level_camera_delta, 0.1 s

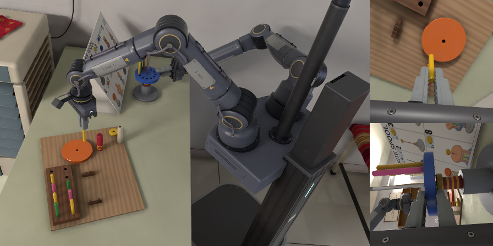R 18 990 1353, -87 0 -50, 0 100 0, 14. L -226 929 917, 0 100 0, -65 0 76, 8. Base. Camera 1100, 10 69 72, 99 -14 0

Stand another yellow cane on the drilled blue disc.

R500500500500500500486 L529491549500516500492 B500500500
